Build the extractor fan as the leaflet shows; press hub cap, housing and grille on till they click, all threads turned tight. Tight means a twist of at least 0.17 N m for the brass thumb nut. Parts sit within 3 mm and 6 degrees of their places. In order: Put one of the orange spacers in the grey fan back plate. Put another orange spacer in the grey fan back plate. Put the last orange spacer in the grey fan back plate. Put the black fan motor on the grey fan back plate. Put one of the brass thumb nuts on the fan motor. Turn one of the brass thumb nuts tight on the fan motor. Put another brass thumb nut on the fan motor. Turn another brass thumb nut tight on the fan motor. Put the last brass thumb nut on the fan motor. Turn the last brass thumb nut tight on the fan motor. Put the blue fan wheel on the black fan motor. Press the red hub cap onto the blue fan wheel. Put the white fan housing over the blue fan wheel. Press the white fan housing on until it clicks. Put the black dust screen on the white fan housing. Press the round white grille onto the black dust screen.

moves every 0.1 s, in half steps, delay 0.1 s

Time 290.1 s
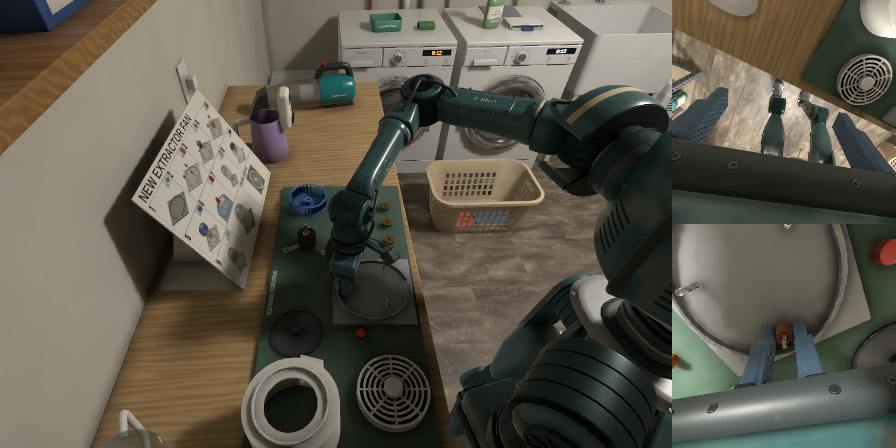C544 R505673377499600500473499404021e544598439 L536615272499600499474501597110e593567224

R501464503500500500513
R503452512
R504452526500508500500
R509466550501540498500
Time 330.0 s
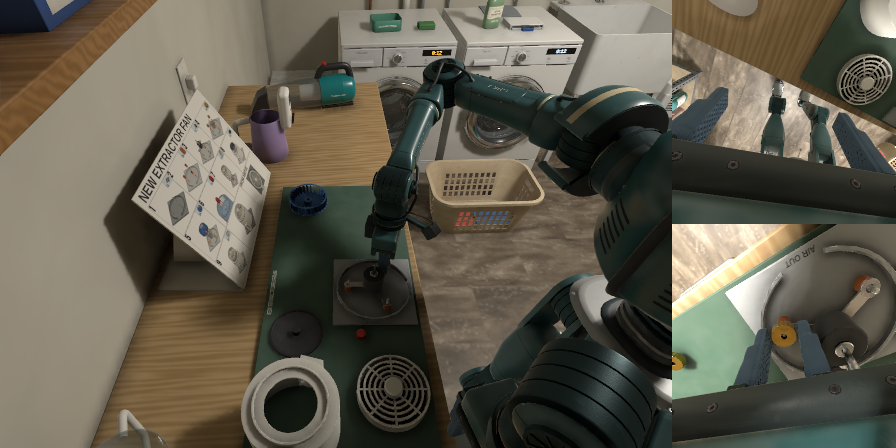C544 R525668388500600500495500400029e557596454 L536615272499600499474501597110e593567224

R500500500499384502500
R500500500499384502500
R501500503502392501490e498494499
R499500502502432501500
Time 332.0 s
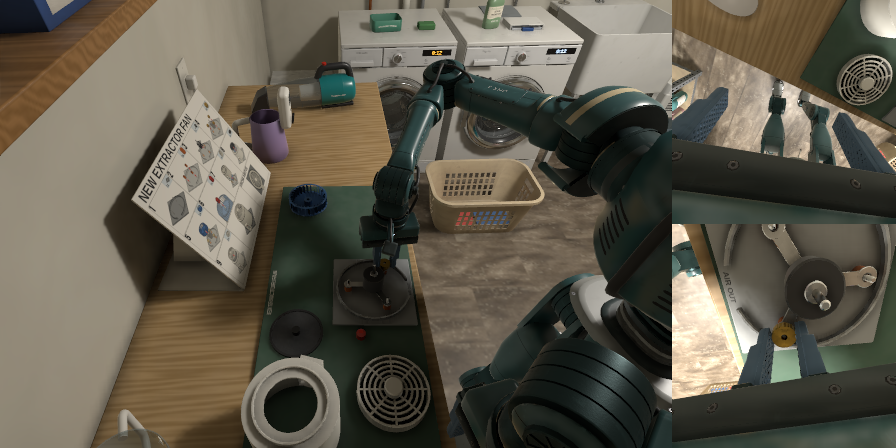C544 R524668388499600500401499510024e557597454 L536615272499600499474501597110e593567224

R500500500501618498500
R502500501499616497500
R502500501498616499500e502500501
R502500501500618500500
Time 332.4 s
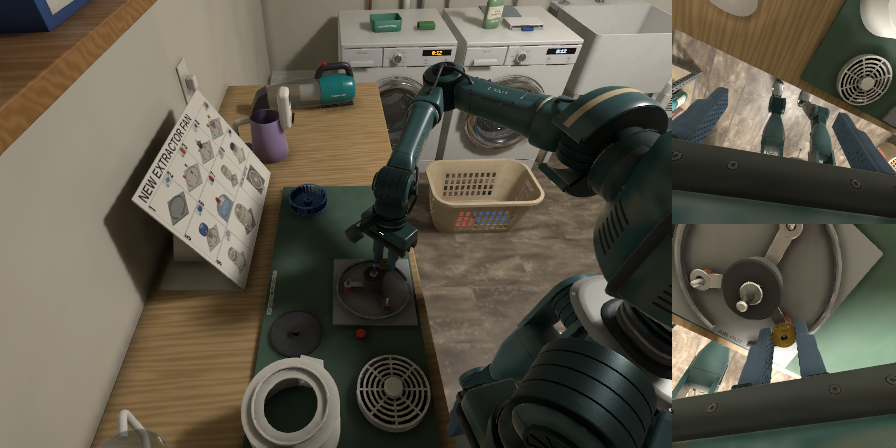C544 R525668388500600500445500584024e558598454 L536615272499600499474500597110e593567224

R500500500500618500500
R500500500498616499500
R500500500498616499500e500496500
R501500498498618499500
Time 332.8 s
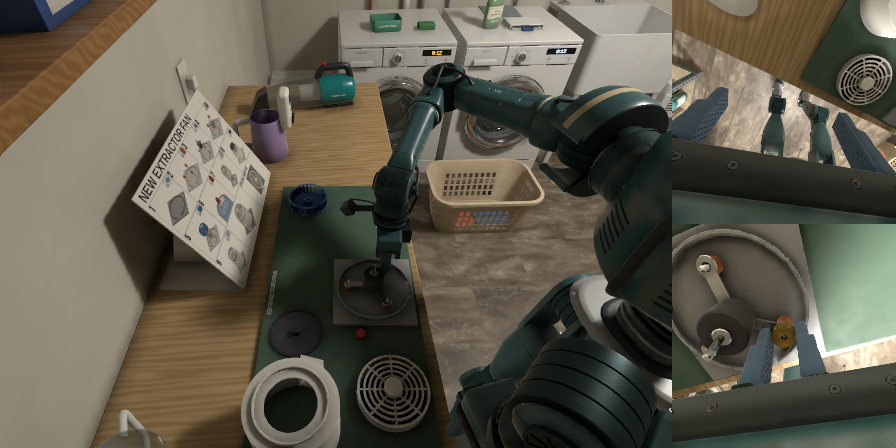C544 R525668389500600500531500595024e558598454 L536615272499600499474501597110e593567224

R501500498498618499500
R501500498498618499500
R500500500498618499500
R500500500498616499500
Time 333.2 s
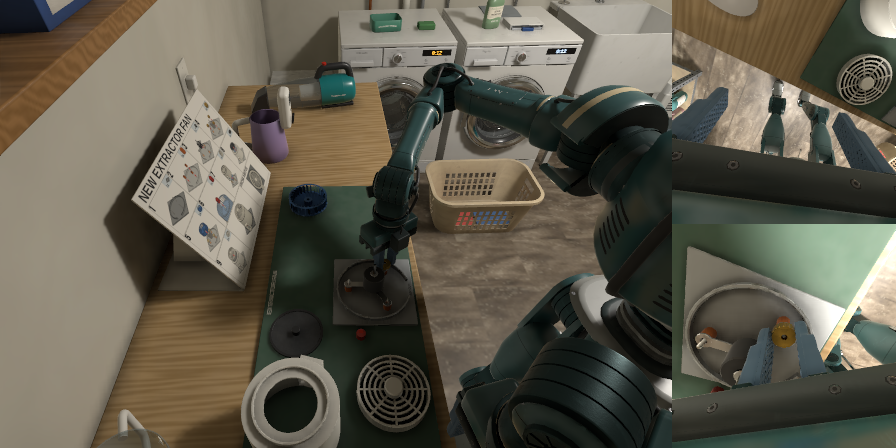C544 R525668388500600500594500535024e558599455 L536615272499600499474501597110e593567224

R498500499500608500500e498498499
R498500499501568498500
R498500499500524500500
hold
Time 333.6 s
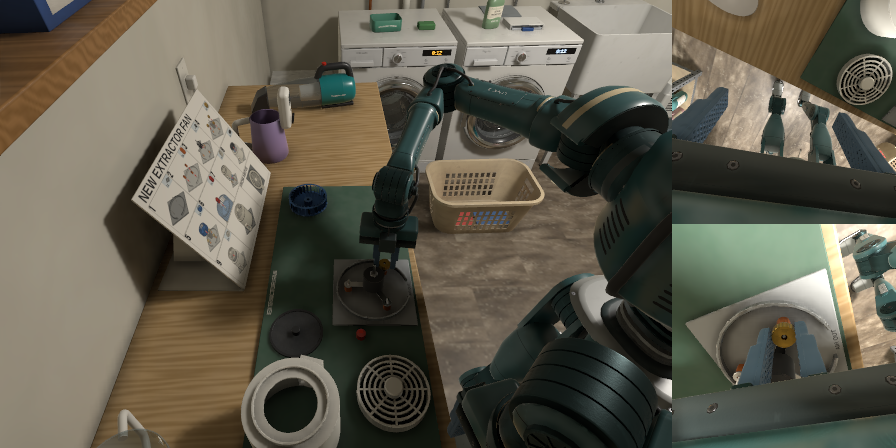C544 R525668388500600500599500484024e558599454 L536615272499600499474501597110e594567224

hold
R500500500500500500510
R500500500500500500505
hold
hold
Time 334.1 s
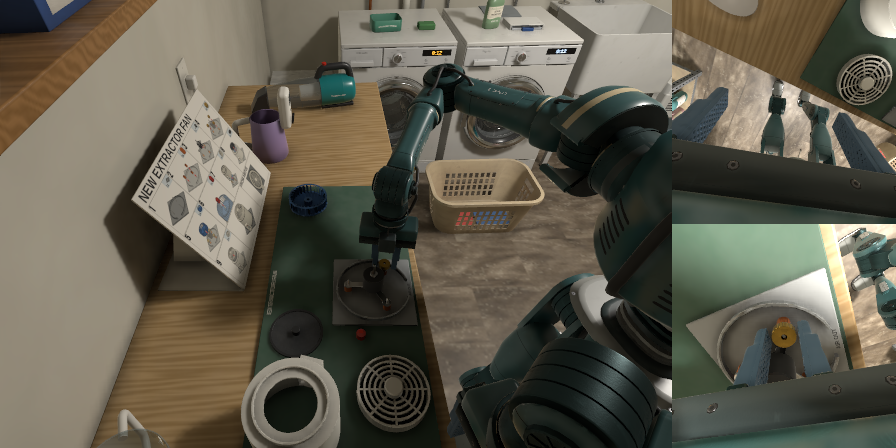C544 R525668388500600500599500483029e558599454 L536615272499600499474501597110e594567224

R500500500500492500500
R500500500500450500500
R500500500500406500500
R500500500500388500500
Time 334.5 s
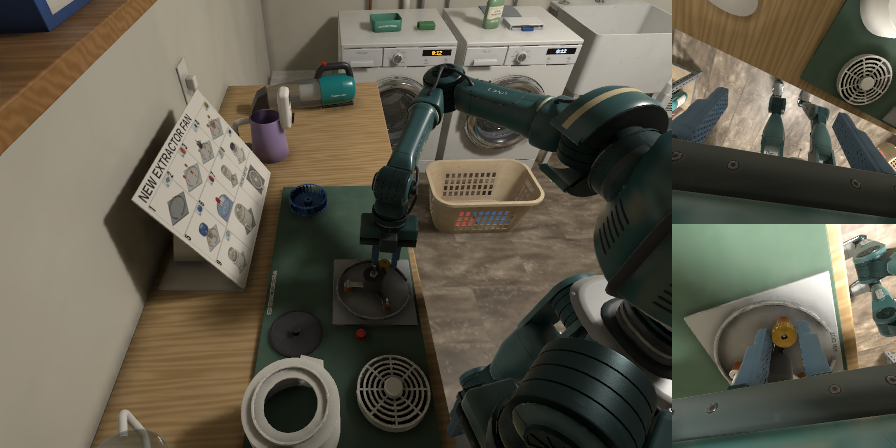C544 R525668388500600500600500510029e558599454 L536615272499600499474501597110e593567224

R500500500500384500500
R500500500500382500500e498494499
R500500500499382502500
R500500500499384502500
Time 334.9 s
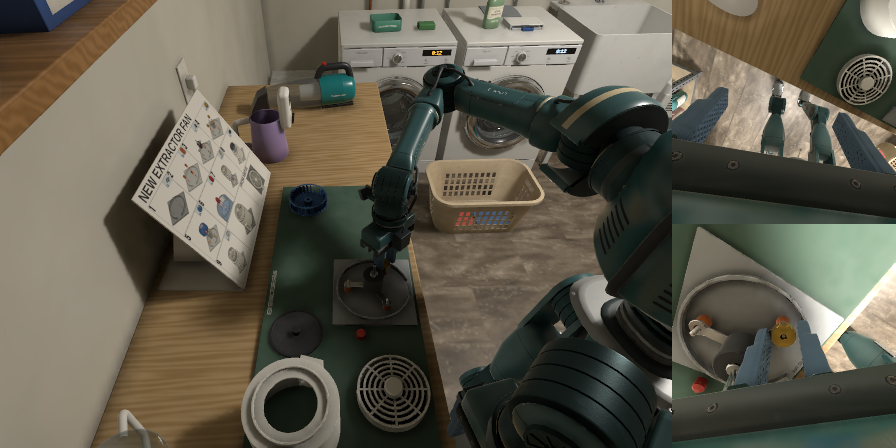C544 R525668388501600500555500583029e558598454 L536615272499600499474501597110e593567224

R500500500502384501500
R500498500502382501500e496490498
R500500500499382502500
R500500500499384502500
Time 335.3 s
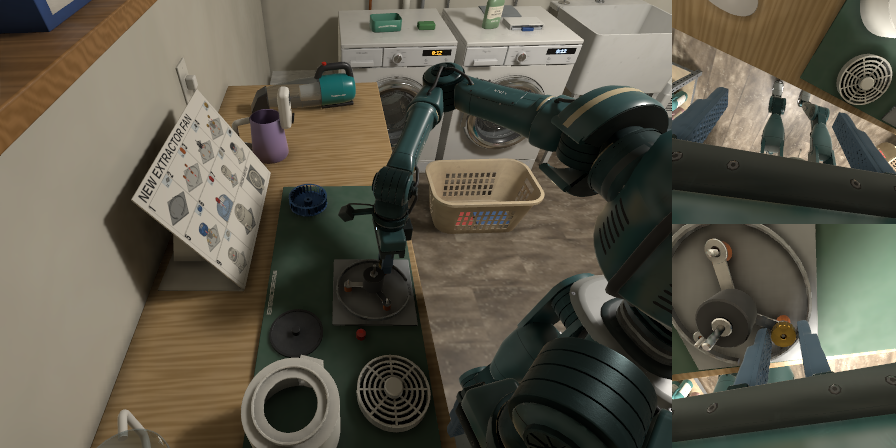C544 R524668388500600500470500595029e557597454 L536615272499600499474501597110e593567224

R500500500500384500500
R500500500500382500500
R500500500502382501500
R500500500502384501500e496490498
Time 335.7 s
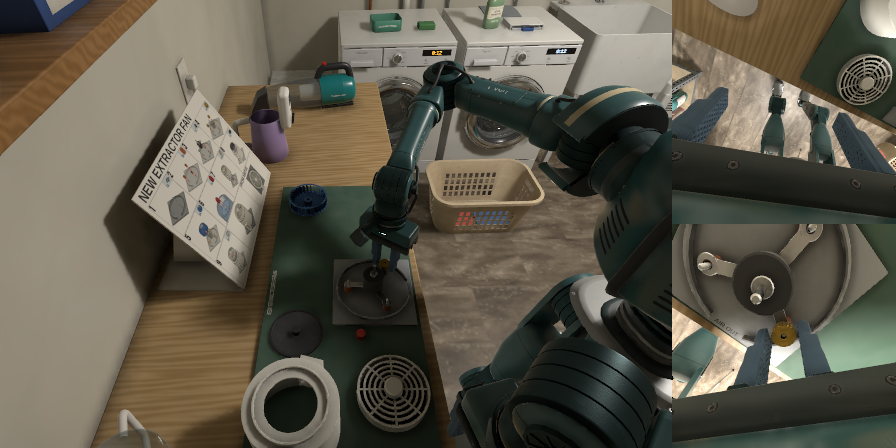C544 R525668388500600500407500537029e557598454 L536615272499600499474501597110e593567224

R500500500500384500500
R500500500500382500500
R500500500500382500500
R500500500500382500500
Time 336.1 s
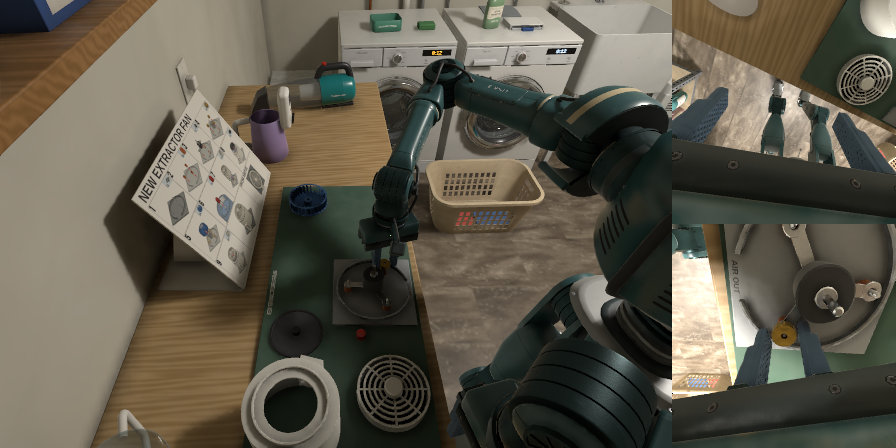C544 R525668388500600500413500450029e557596454 L536615272499600499474501597110e593567224

R500500500500384500500
R500500500500384500500e498494499
R500500500500382500500
R500500500499382502500
